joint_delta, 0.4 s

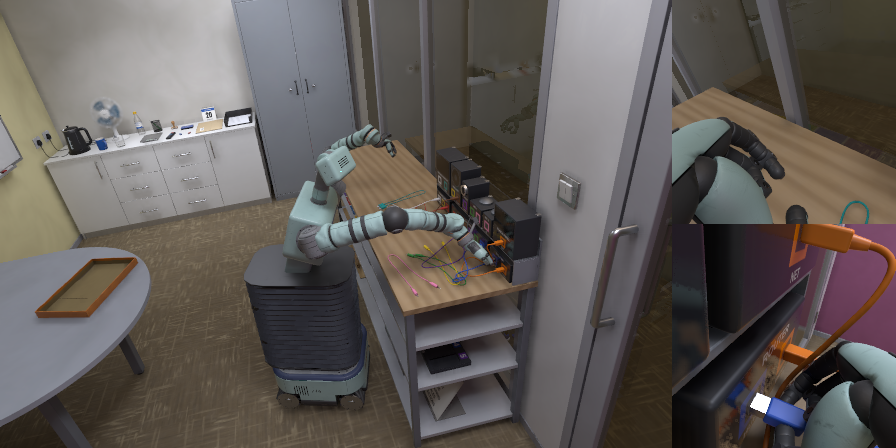R joints 127 32 -125 66 -124 73 -46, 770 -138 24, 53 17 -83, 30 -96 -1, 1, tips 8 29 90, 15 49 93, 5 38 52. L joints 141 129 -85 131 -156 131 -113, 422 480 243, 52 -5 -85, -10 -100 0, 15, tips 14 -20 91, 14 -59 92, 6 -36 62. Torso joints 95. Base. Camera 496 -1503 1013, -18 85 -49, 98 13 -13

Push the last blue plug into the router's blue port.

R487475507447511498476499t510524484i506474479m500500500 L501501495498501495502500t500500500i500500500m500500499 B500500500
